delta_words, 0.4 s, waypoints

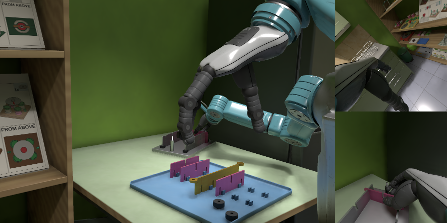R 138 341 1432, -51 76 41, 55 -8 83, 17, tips 16 31 124, 22 63 125, 4 63 125. L 78 106 462, 0 100 0, 91 0 42, 96, tips 15 12 123, 21 -106 124, 4 -106 125. Base. Camera 400, 1 18 98, 100 -3 0

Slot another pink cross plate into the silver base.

R right 4 up 40 near 27 tipnear 1 ccw 15 tipright 2 open 1t499499500i500500500m500500500 L right 0 B500500500
